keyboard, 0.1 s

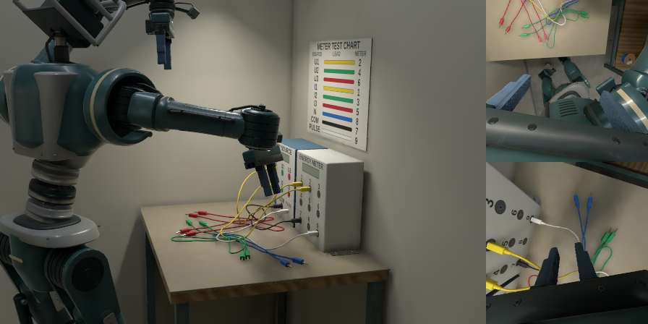R 83 356 1465, 27 93 -24, -67 1 -74, 26. L -210 13 1498, 5 99 -14, 1 -14 -99, 110. Base. Camera 520, 0 19 98, 100 -1 0

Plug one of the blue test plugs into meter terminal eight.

R> d4 f16 s24 k4 e4 l3
